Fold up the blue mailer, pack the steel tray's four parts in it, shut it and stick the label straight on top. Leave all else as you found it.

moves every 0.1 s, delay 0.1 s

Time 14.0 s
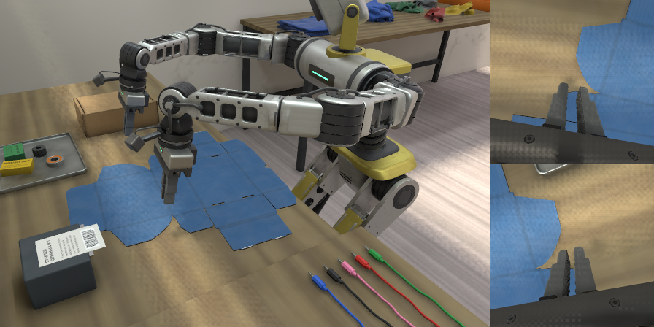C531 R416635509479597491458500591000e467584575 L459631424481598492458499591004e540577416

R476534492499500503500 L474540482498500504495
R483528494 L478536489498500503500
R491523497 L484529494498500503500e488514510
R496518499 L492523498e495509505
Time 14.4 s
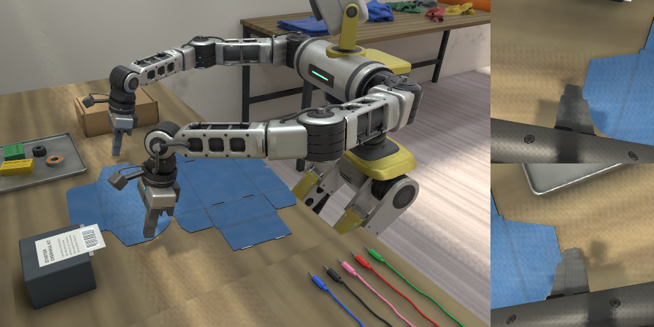C531 R409647506477597490458500591000e467591568 L450646418477597489458500591000e534585420

R499516500 L497519500
R500509499 L499511501
hold
hold
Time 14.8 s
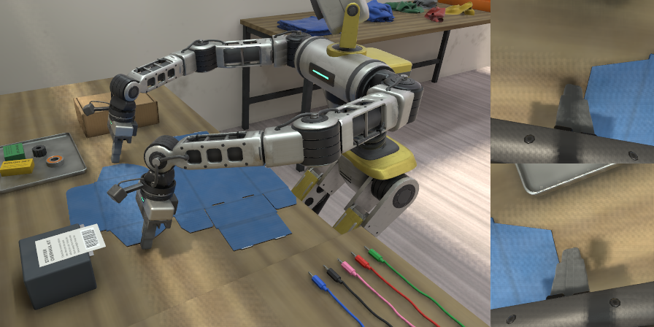C531 R408651506476597490458500591000e467592567 L449651418476596489458500591000e533587421

R502502496 L499502503
R504502493 L499502506
R504502491499499500500 L497502509
R503502493 L496502511
R502502495 L496501510
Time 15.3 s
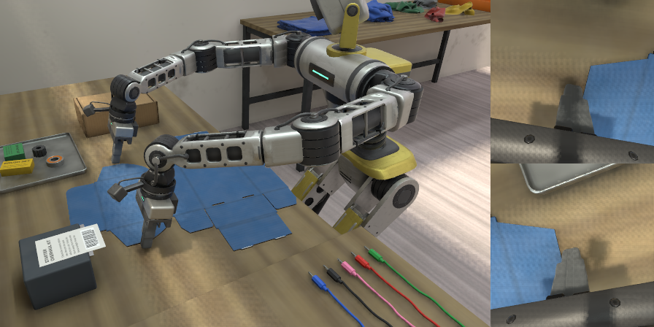C531 R409651504476596490458499591000e467593567 L449651419476596488458501591000e533587421

L497501508
L497497507
L497492508
L496486509
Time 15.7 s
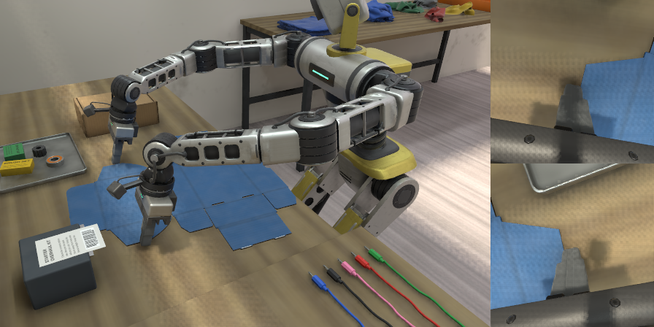C531 R409651504476596490458499591000e467592566 L448650420477596488457501590000e532587422

L496483510
L496483511
L496483512
L495484513
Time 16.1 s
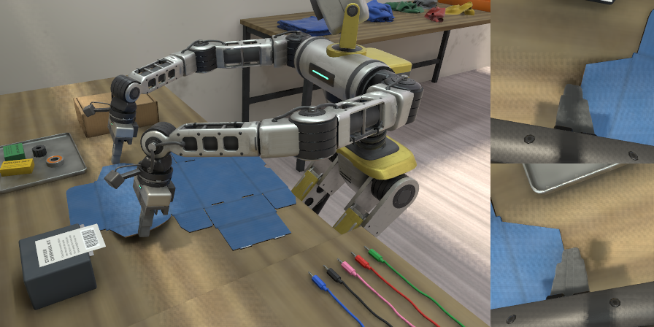C531 R409651504476596490458499591000e467592566 L447644422477596487457502590000e532584423

L494485514
L492488518
L490491523
L489497527503501501500e490498513
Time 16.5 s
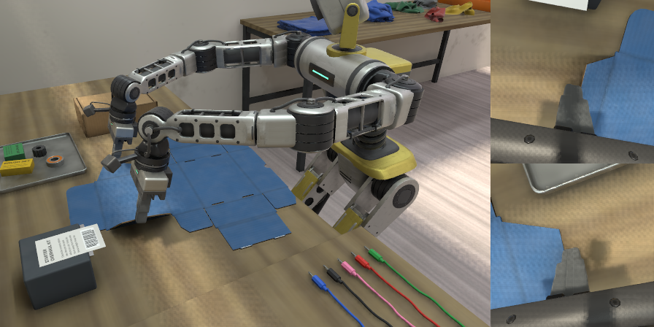C531 R409651504476596490458499591000e467593566 L445637426477596488457501590000e529581426

L487505530505502501500e491501514
L487510528506502502500
L488515527507502503500
L490521523507502503500
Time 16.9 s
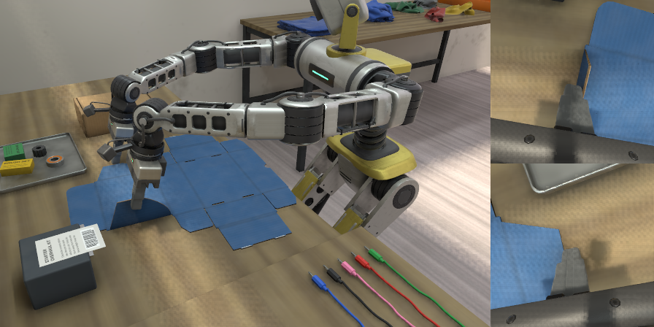C531 R409651504476596489458499591000e467593566 L440639438474596494460494591000e525584431

L492524518506501503500
L495524512504501502500
L497522506
R503502495 L499514502
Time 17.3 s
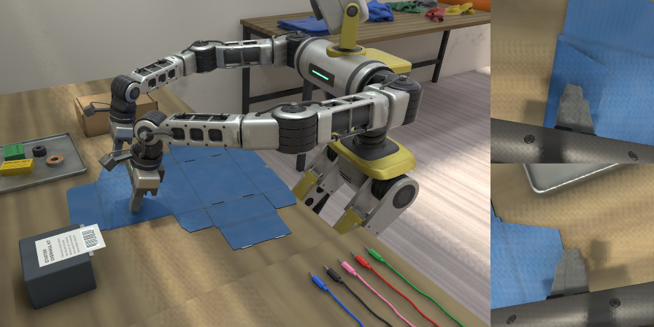C531 R409651504476596489458499591000e467593566 L437648445470595502462486591000e524589433

R504501492
R505497491
R505492491
R504487490e500491497
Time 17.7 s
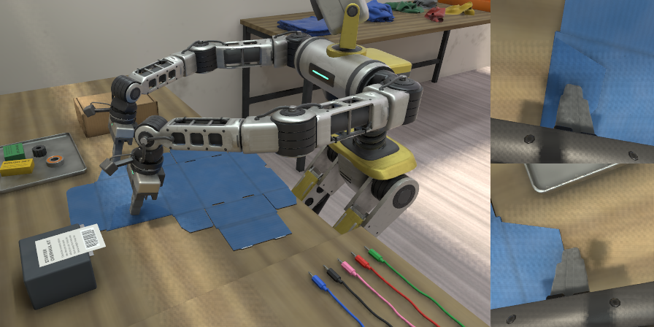C531 R410650504475596490458498591000e467592566 L437649445470595502462487591000e524590433

R505484489e499489495
R505483488
R506484488
R506485487
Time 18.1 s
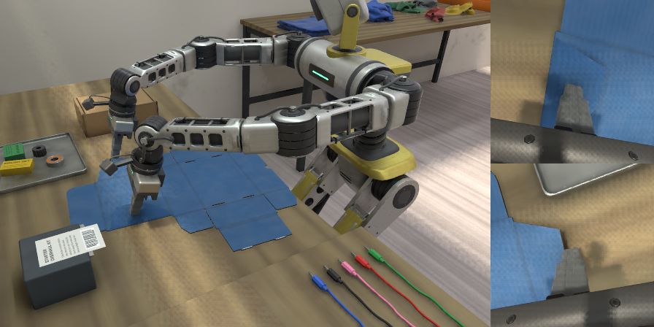C531 R410644502475596490458498591000e467588565 L437649444470595501461487591000e524590433

R507486485
R509489481
R511492477
R513498473498499498500
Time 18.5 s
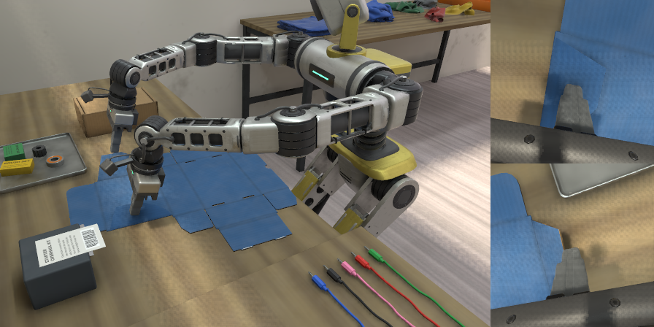C531 R412637497475596490458499591000e468585561 L437649444470595501461487591000e524590433

R514506470496498497500
R512510471494498497500 L500505502
R511516473494498497500 L500503502
R510521477494498497500
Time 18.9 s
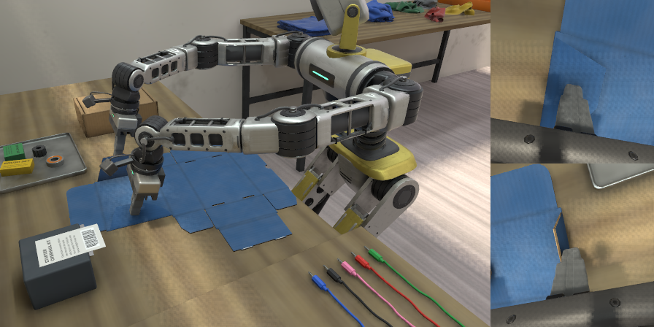C531 R418639485479596483456506590000e469588554 L437649444470595501461487591000e524590432

R508524482494498497500
R505522489496499498500e501509496
R502518494
R501510497
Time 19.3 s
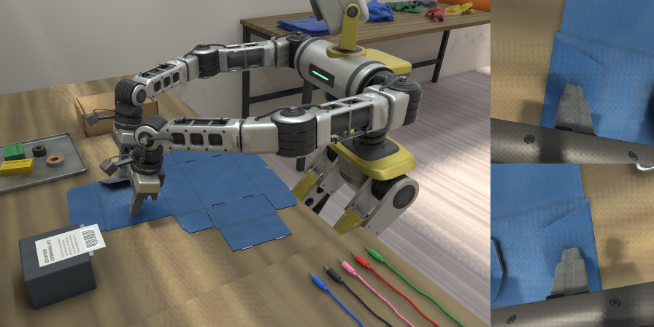C531 R421648479482596477455513588000e470593552 L437649444470595501462487591000e524590433

hold
hold
R500502500 L500502502
R499496503 L501495499
R496488507 L503488495501500499500
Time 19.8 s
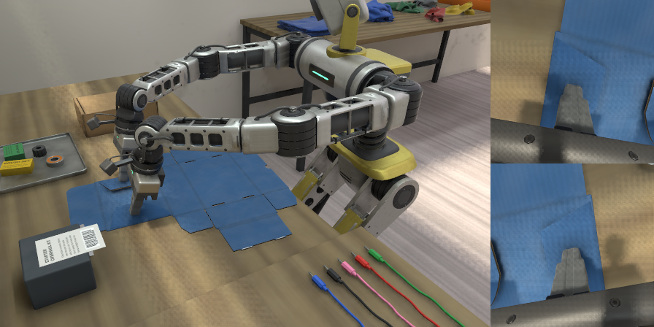C531 R421649479482596477455513588000e469593552 L437649445470596502462487591000e524589432

R491481519502500498500 L508481482500500497500
R489480530505501496500 L514480472499499494500e505486492
R494488540506501495500 L525488469499499492500e513487483
R505498545507500495500 L537497473500500491500e522493473
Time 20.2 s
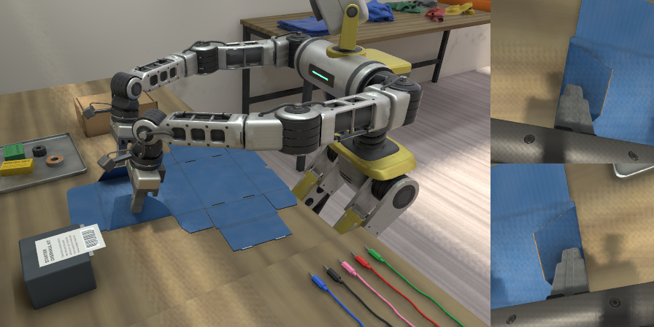C531 R418642488486597481456511589000e468589558 L441642437476597501460489591000e527585428

R517505548507500494500 L547505481500500491500e529494467
R526507546507501494500 L552507489499499491500
R530508545507501494500 L554508492499499490500
R531509544508500494500 L553508493500499491500
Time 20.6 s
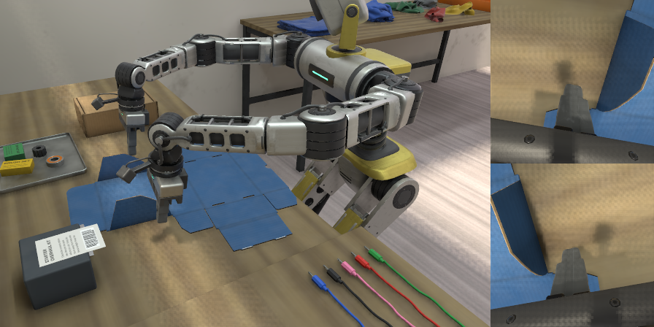C531 R425643508493599491457505590000e466589577 L462643430489599500459495591000e540583415

R527510538507500495500e503499532 L546510494500500492500
R521511530505501496500 L537512496499500493500
R512515517 L521515498
R505518506 L508517500
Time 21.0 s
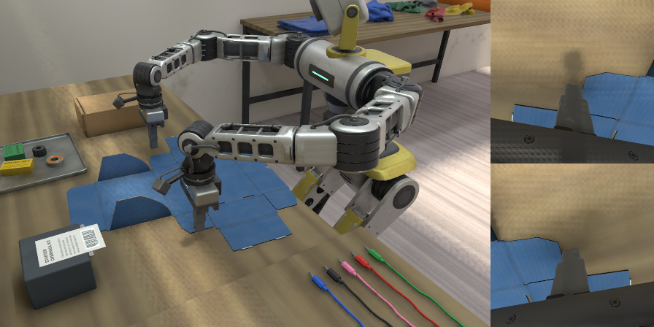C531 R435648523499600499458500591000e468590588 L480648428499600500458500591000e549584408

R501512500 L501512500
hold
hold
R504502494 L496502505
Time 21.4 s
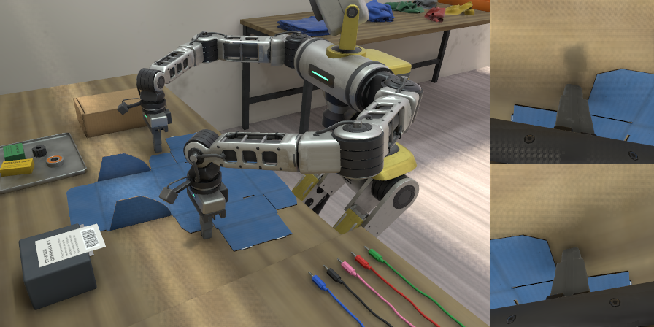C531 R436651523500600500458500591000e468591588 L481651428500600500458500591000e549585408

R507502489 L494502510
R507502488500500499500 L494502512501501500500e493496505
R504502492 L495502510e494498504
R502502496 L496501508e496499503
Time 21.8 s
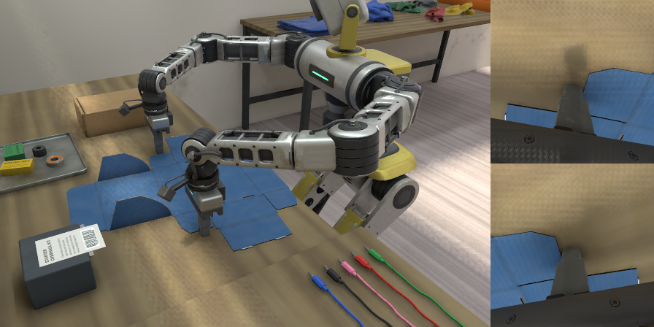C531 R438651520500600500458500591000e467591585 L479651430500600500458500591000e547584410

L497501507
L497497507
L496492508
L496485509
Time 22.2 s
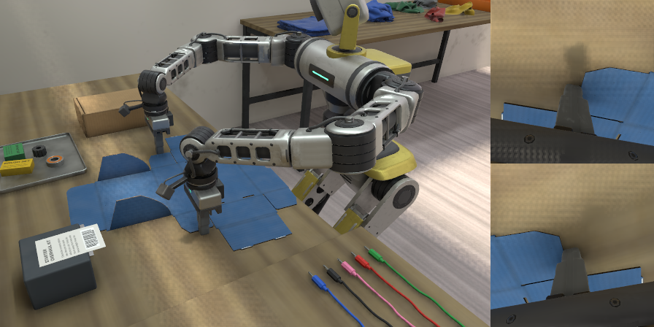C531 R438651520500600501459499591000e467591585 L479651431501600499458501591000e546584410

L495482510
L495482511
L495483512
L494484514
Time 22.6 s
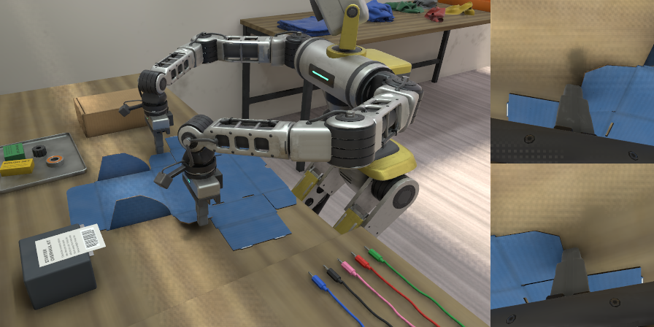C531 R438651520500600501459499591000e467591586 L478644433501600499458501591000e545581411

L493486515
L492489519
L490493523
L488499528503501501500
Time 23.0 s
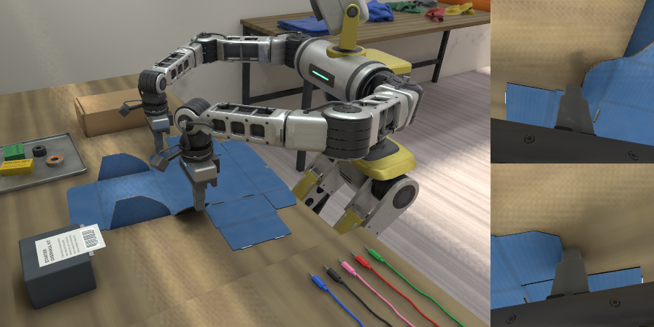C531 R438651520500600501459499591000e468591586 L476637438500600499458501591000e542579414

L487503527504500502500
L487508527506500503500e489504509
L488515527507500503500
L490521524507500503500
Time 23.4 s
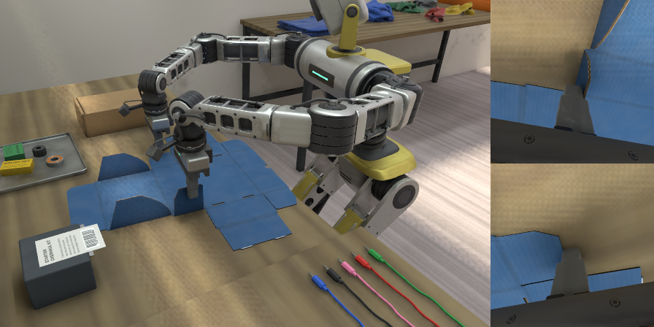C531 R438651520500600500459500591000e467591586 L470639450498600506459494591000e537581418

L492525518506500503500
L495524511504500502500
L497521505
R502501495 L499513501
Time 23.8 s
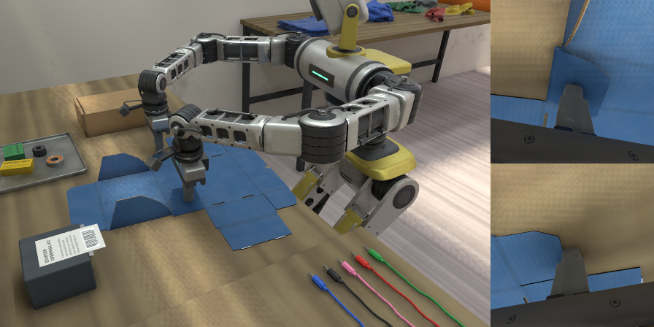C531 R438651520500600500459500591000e467591585 L467649457494599513459486590000e535587419

R503501493
R504497491
R504492491
R504486490
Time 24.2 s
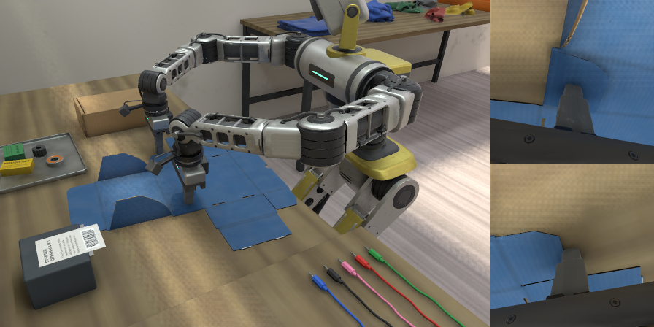C531 R438651520500600502459498591000e467591585 L467650456494599513459486590000e535587419

R504483489
R504483489
R505483488
R505484486
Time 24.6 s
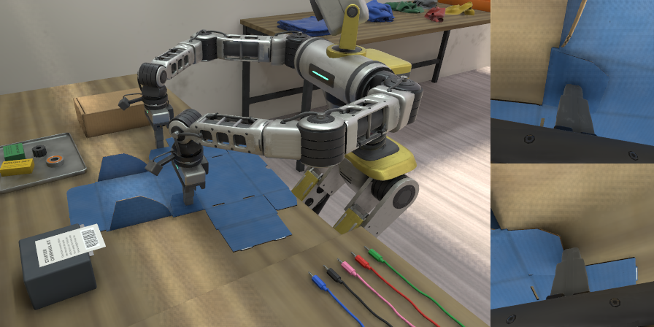C531 R439644518500600502459498591000e467588583 L467650456494599512459486590000e535587419

R506486485
R508489481
R510493477e499494486
R512499471497499499500e499496483
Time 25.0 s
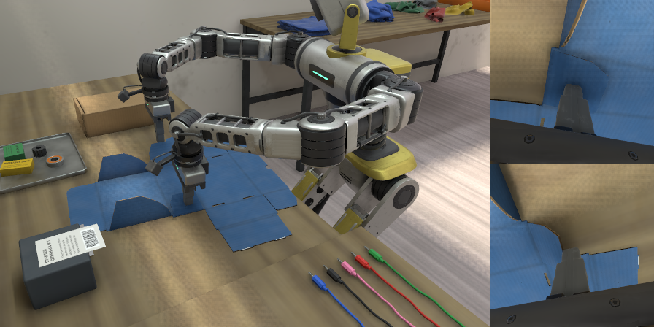C531 R442637513500600501459499591000e467585578 L467650456494599512459486590000e535587419

R511503471496500498500
R511509471494500497500 L500505501
R512515472493500497500 L500503501
R510521476493500497500
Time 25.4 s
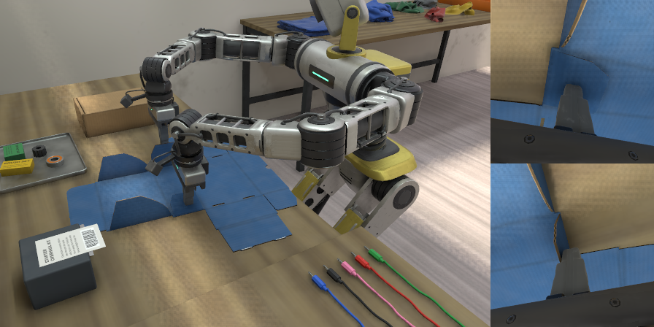C531 R447640501503600494458506591000e466587572 L467650456494599513459486590000e535587419

R507524482494500498500
R504523489496500499500
R502518495
R501510498
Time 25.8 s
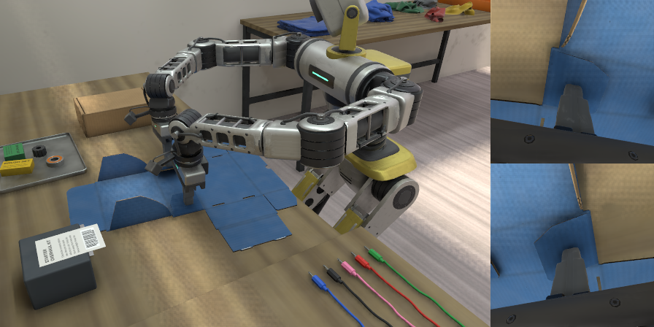C531 R450649494505599487459514590000e467593570 L467649456494599513459486590000e535587419

R500503500 L500502501
R498496503 L501496498e501494499
R496488508 L503488494
R493481517501500500500 L507481483499500500500
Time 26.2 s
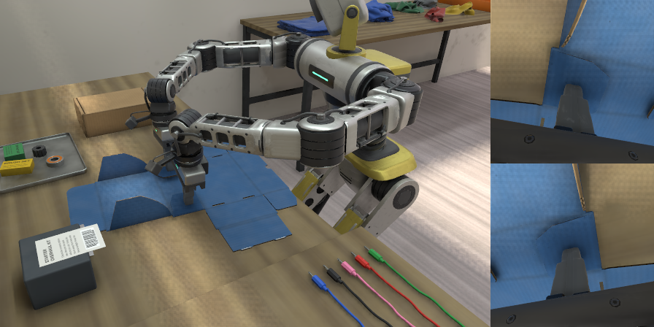C531 R450648494506599487459514590000e466592571 L467648456494599513459486590000e536585418

R491481526502500500500 L513481475498500499500
R495487535503500501500 L522487473498500499500
R504495540503500501500 L532495476497500499500
R518501539503500501500e505496538 L542501486497500499500
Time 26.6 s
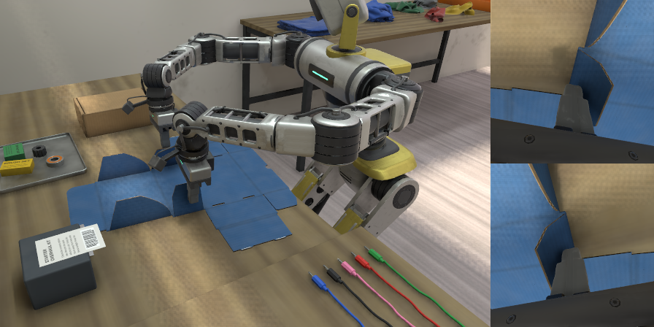C531 R447642507505599490459511590000e467589583 L475642446495599510459489590000e545582411

R530504536503500501500 L547504497497500498500
R536505534503500501500 L549504503497500498500e532495483
R537505534503500501500 L550505504497500498500e530497486
R537505535503500501500 L550505504e532499487
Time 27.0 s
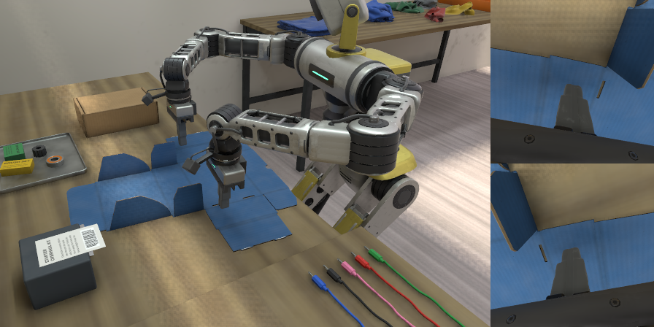C531 R459643522503600494458506591000e471589598 L495643445497600506459493591000e559581404

R537505534503500501500 L551505504498500498500
R537505534503500501500 L550505504497500498500
R535506533503500500500 L548506504497500498500
R529507527503500500500 L539507503498500499500
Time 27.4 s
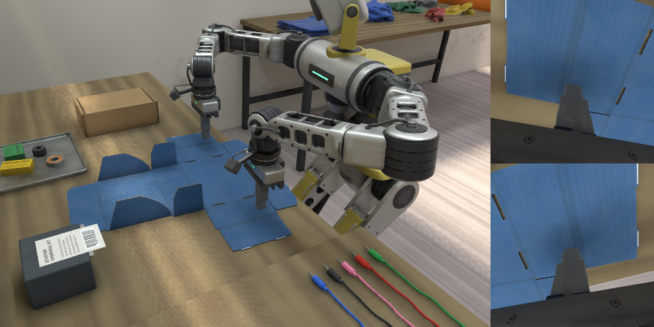C531 R475645537500600498458502591000e477589612 L516645447499600502459498591000e573582399

R521510520 L529509502499500499500
R512514510 L516514501499500499500
R504515503 L505515501
R500510500 L500510501
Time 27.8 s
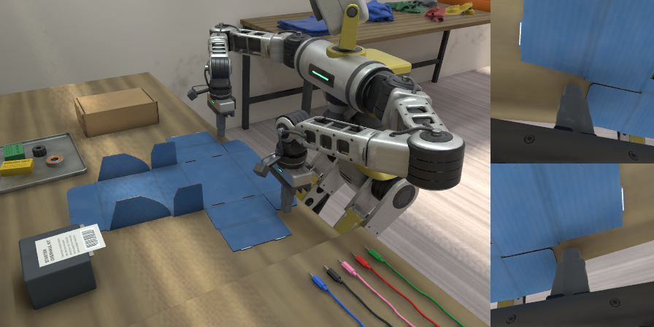C531 R483650544500600500458500591000e480591616 L526650448499600500459500591000e578585398

hold
hold
R502502493 L497502505
R505502488e491498487 L495502510
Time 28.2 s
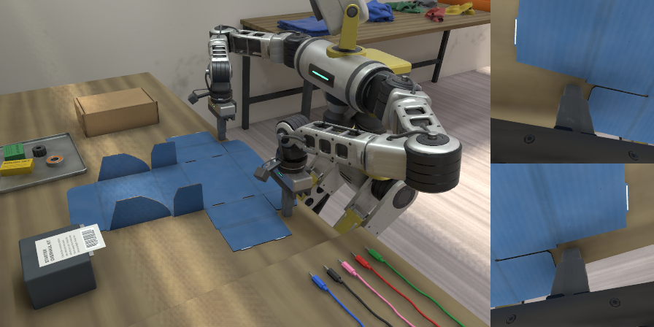C531 R483651544500600500459500591000e480592615 L526651448500600500458500591000e577585398

R505502488 L494502512e485496503
R503502492 L494502510
L495501508
L497501506
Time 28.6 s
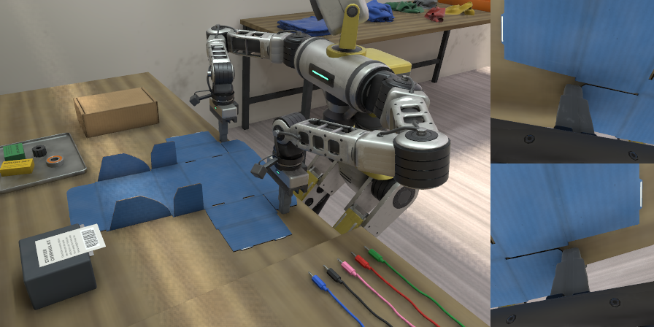C531 R484651541500600501459499591000e477591612 L525651452500600499459501591000e572584399

L497497506
R501502497 L496492507
L496486508
L495483509
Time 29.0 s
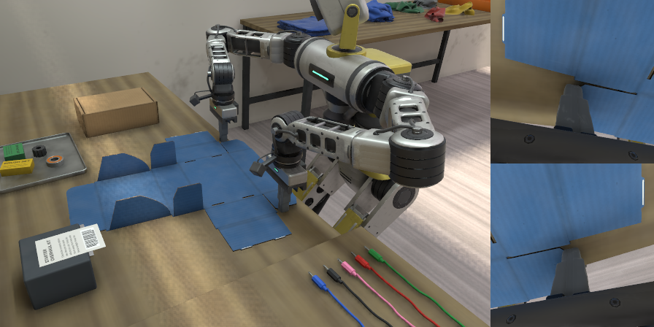C531 R484651541500600501459499591000e477591612 L524649452501600498458502591000e571582400

L495482510
L495483511
L494484513
L493486515
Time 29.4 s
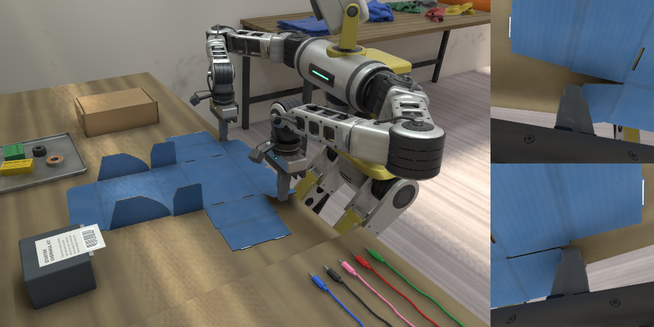C531 R484651541500600501459499591000e477591612 L523642454501600498458502591000e569579401

L491489519
L490493522
L488499527504500501500
L488502527505500502500e479498509
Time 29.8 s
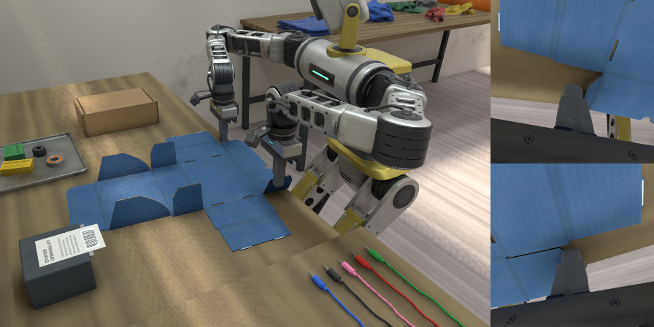C531 R484651541500600501459499591000e477591612 L520637462500600500459500591000e560577404

L488508527506500503500e480501510
L488514526506500503500
L489521523507500503500
L492524518507500503500
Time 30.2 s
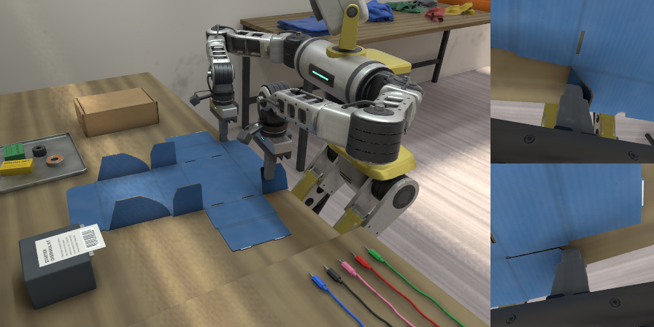C531 R484651541500600501459499591000e477591612 L515642473497600508459491591000e552579407

L495524511
L498521505
R502502495 L499513502
R500500500500500500500 L499501500500500500510
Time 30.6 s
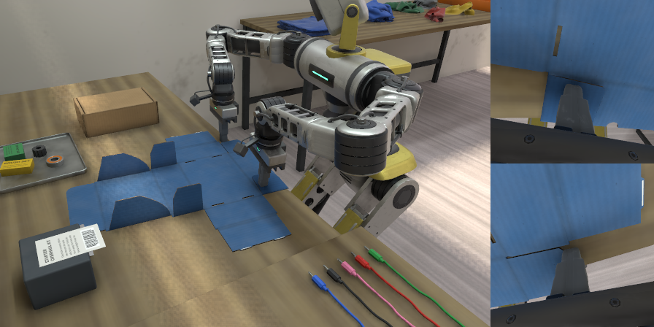C531 R484651541500600500459500591000e477591612 L513649477494599513459486590000e550583408

L500502500500500500505
hold
hold
hold
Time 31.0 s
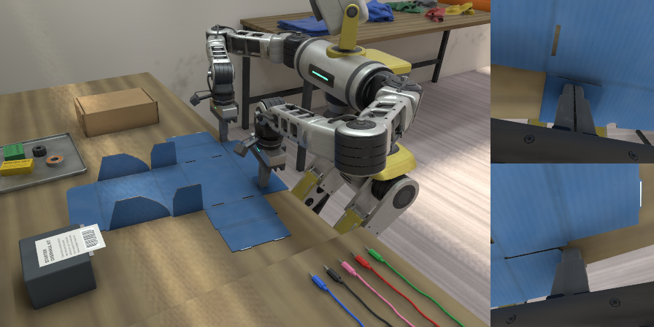C531 R484651541500600501459499591000e477591612 L513649477494599513459486590000e550584408

R500501497 L499502499
R501501495 L499503499
R501502494499501500500 L499504499500501500500
R502501494
R502497493 L499505499
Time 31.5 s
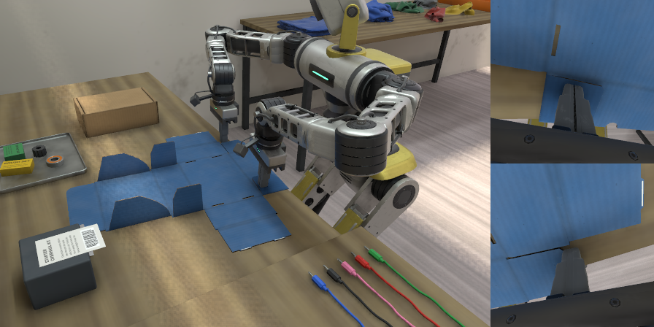C531 R484651540500600501460499592000e477591611 L513649477494599513460486590000e550584407

R502492493
R502486493
R503484492 L499505501
R503483491
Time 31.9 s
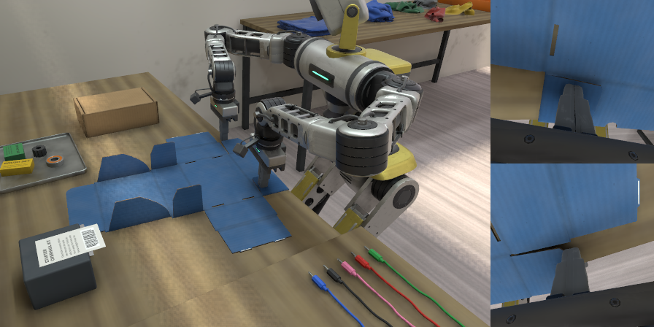C531 R485647539499600501460499592000e476589609 L513649477494599512460486590000e551584407

R504483490
R504484489
R505486487
R507489483
